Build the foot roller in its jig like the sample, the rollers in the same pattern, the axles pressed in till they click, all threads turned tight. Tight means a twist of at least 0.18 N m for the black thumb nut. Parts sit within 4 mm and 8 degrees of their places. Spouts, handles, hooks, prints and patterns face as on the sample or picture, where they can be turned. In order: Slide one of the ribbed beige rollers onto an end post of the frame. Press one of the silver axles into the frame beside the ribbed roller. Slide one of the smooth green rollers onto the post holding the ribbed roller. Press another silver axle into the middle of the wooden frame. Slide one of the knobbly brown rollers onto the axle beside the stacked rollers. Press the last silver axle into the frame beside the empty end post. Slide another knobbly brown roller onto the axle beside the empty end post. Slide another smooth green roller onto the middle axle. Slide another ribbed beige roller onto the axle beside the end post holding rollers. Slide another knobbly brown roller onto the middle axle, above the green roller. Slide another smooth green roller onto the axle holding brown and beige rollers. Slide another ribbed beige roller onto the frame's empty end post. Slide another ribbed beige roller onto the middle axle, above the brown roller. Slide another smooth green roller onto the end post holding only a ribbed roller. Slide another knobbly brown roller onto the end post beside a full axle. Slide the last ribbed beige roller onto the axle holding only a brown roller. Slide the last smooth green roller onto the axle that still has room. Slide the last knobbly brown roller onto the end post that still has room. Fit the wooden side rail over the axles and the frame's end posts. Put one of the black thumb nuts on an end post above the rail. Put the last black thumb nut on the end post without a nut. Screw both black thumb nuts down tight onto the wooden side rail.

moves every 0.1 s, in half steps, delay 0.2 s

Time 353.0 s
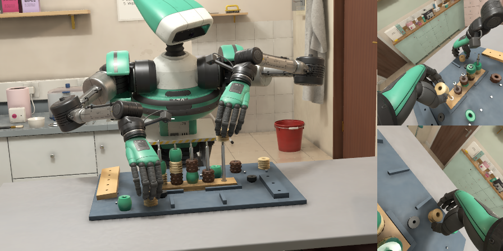C512 R468616579499600501541501409046t515516625i521577626m504577626r488578622l472580609e401576664 L518584610476597508525498597028t515475624i521433625m503432625r487437621l472436610e594555688

R500502500 L500574500i500501500
L500588500t500497500m500502500
L500586500e505528507
L500564500t500498500e503518504
L500536500t500498499e501510503
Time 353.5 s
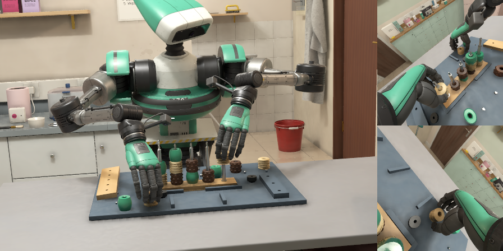C512 R468617579499600501541501409046t515516625i521577626m504577626r488578622l472580609e401576664 L518602610476597508525498597029t515476625i521433625m504432625r487437621l472436610e595561689

L500514500m500501499
hold
hold
Li500500499
Rt500504500i500497500m500497500r500497500l500497500 Li500500499
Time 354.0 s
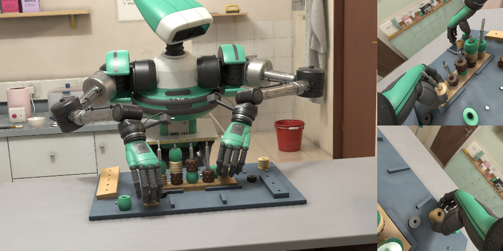C512 R468617579499600501541501409046t515516625i521577626m504577626r488578622l472580609e401576664 L518612610476597508525498597029t515477624i521433625m504432625r487437621l472436610e595564690

Rt500506500i500494500m500495500r500495500l500495500 L500500500t500499500i500500501m500501500
R500500500t500506500i500494500m500494500r500495500l500495500 Lt500501500i500500501m500499500r500499500l500499500
Rt500506500i500494500m500494500r500494500l500495500 L500502500i500499500m500498500r500498500l500498500
Rt500503499i500498499m500499499l500496500 Lt500502500i500498500m500497500r500497500l500497500
Rt501509498i499495499m500498499 Lt500503500i500497500m500497500r500497500l500497500
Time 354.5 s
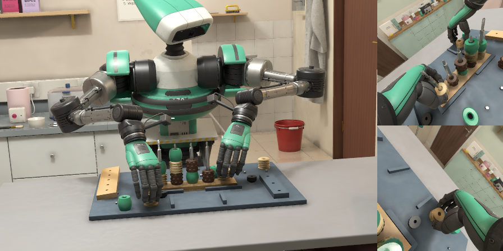C512 R468617579499600501541501409035t515522625i521571626m504572626r488573622l472575609e401576664 L518612610476597508525498597031t515478624i521432626m504431625r487437621l472435610e595564690

Rt501514497i499492499m500496499r500494500l500494500 L499496502t500506500i500493500m500494500r500493500l500493500
Rt500508498i500494499m500497499 L499486502i500492500m500494500r500488500l500487500
R499496502t500508498i500494498m500497499 L502470501t500503500
L500448500
R500496500i500494499m500497500r500499500l501499500 L499428502
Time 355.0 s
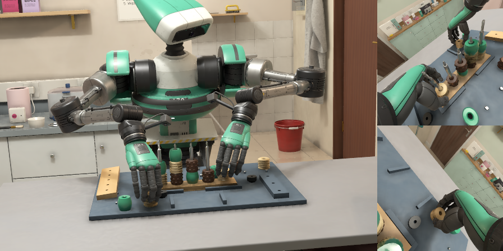C512 R468617579499600501541501409028t515526624i521568625m504570625r488565622l472567609e401576664 L518610610476597508524498597045t515483624i521424626m504424625r487426622l472423610e595564690

R503490504t501511498i500493499m500496499 L499410502
R507480508 L499396502e497460494
R516462517t501510498r500499500l500499500 L498394504e493456492
R526446527t501508498i499495499m500497499 L496402507499500497500
R536430539t500505499i499496499 L495424522498500492500
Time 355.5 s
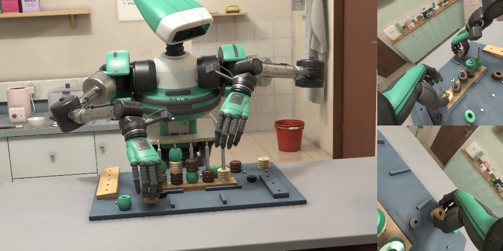C512 R469614580499600501540501409027t515527624i522568625m504569625r488564622l473566609e401576664 L518588610476597508524498597046t515484624i521423626m504423625r487422622l472420610e595557689

R545424551t500504499i499497499 L490452540496500486500
R551420554t500503500m500498500 L486488560495500479500
R551422557e516466486 L481518574493500474500
R555428559t500504499i500498500 L484538568494502477500
R556436561t500503499 L488550557496502482500
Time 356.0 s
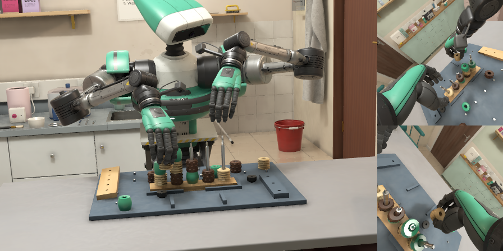C512 R480594592500600500540500409028t515525624i521568625m504569625r488563622l473565609e402570662 L515575620488599505524498597046t515484624i521423626m504423625r487422622l472420610e594549688

R553448558 L492558536498500487500e504508502
R548460550t500502500i500499500m501499500 L495564518e504512502
R533472536t500502500 L499566506
R520484522 L500566500
R510492510t500502500 L500566500
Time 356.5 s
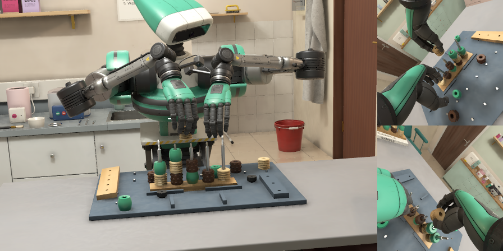C512 R494580607500600500540501409029t515525624i521568626m504569626r488563622l473565609e409563658 L513590631501600502524498597046t515484624i521423626m504423625r487422622l472420610e595550689

L500564500
L500558500
L500548500
L500532500
L500518500
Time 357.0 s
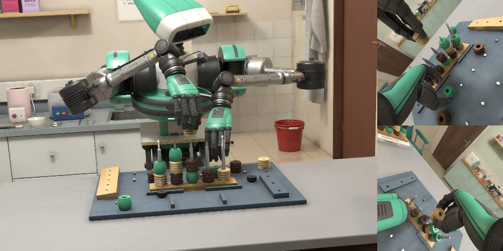C512 R496578609500600501541501409029t515524625i521568626m504569626r488563622l473565609e411562658 L513607631501600502524498597046t515484624i521423626m504423625r487422622l472420610e596558690

Rt500501499 L500508500
hold
hold
hold
Rt501505499
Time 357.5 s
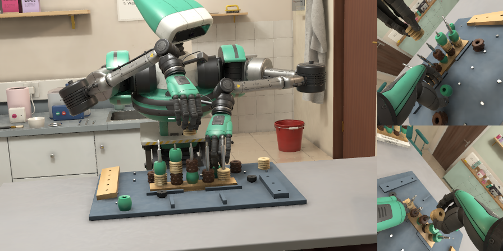C512 R496578609500600501541501409030t515524624i521568626m504569626r488563622l473565609e411562658 L513611631501600502524498597046t515484624i521423626m504423625r487422622l472420610e596560690

Rt501506499i500498499
hold
Rt500504500m500498499
R501500503t500505500i500497500 L499502502
R501504503 L499506502
